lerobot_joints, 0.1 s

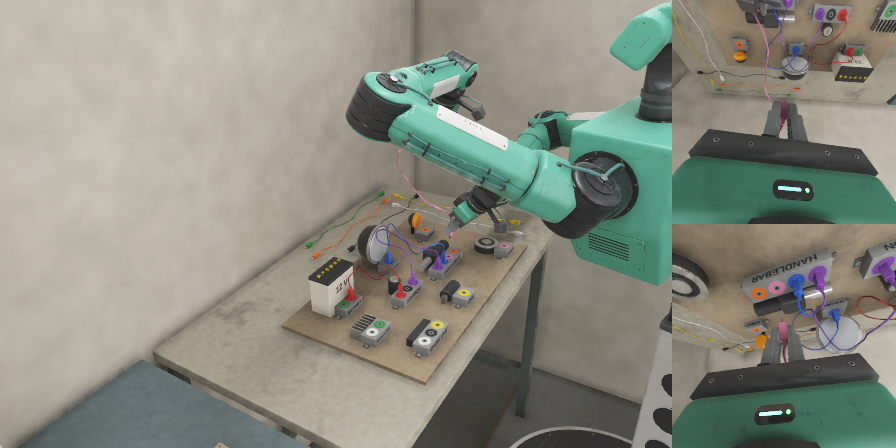R joints 76 14 -98 117 -144 92 -80, 511 47 978, 61 5 -79, -8 100 1, 11. L joints 125 38 -102 118 94 -83 84, 536 135 1247, 41 4 -91, -10 100 0, 11. Torso joints 712. Base. Camera -354 1196 1740, 68 -58 -46, -67 -74 -6
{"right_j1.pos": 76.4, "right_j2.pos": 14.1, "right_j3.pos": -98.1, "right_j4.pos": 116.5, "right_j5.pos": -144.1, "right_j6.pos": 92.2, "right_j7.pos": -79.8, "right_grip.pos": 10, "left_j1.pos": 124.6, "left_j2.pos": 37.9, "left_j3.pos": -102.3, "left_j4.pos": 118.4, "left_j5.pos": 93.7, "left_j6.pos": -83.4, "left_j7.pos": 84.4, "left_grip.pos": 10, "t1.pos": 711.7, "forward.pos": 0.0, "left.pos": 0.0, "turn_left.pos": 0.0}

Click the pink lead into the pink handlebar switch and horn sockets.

{"right_j1.pos": 74.2, "right_j2.pos": 14.0, "right_j3.pos": -100.7, "right_j4.pos": 114.7, "right_j5.pos": -147.4, "right_j6.pos": 89.7, "right_j7.pos": -79.1, "right_grip.pos": 0, "left_j1.pos": 123.9, "left_j2.pos": 40.2, "left_j3.pos": -103.7, "left_j4.pos": 123.1, "left_j5.pos": 90.6, "left_j6.pos": -82.8, "left_j7.pos": 88.4, "left_grip.pos": 0, "t1.pos": 711.5, "forward.pos": -0.1, "left.pos": 0.0, "turn_left.pos": 0.0}
